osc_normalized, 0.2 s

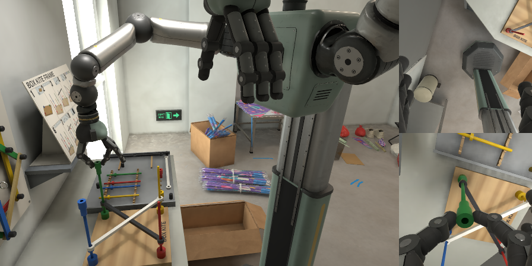R 594 -252 250, -4 0 -100, -100 -2 4, 16, tips 0 -19 145, 23 78 145, 0 15 147, -23 78 145. L 440 259 603, 0 0 -100, 0 -100 0, 126, tips 0 76 145, 23 -74 147, 0 -74 147, -23 -74 147. Base. Camera 658 570 670, -44 -81 -38, -88 47 2

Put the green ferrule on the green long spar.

[0.000, -0.001, -0.021, 0.000, 0.000, 0.000, 0.73, 0.000, -0.008, -0.004, 0.000, 0.000, 0.000, 0.000, 0.007, 0.001, 0.000, 0.000, 0.000, 0.000, 0.000, 0.000, 0.000, 0.000, 0.000, -1.00, 0.000, 0.000, 0.000, 0.000, 0.000, 0.000, 0.000, 0.000, 0.000, 0.000, 0.000, 0.000, 0.000, 0.000, 0.000]
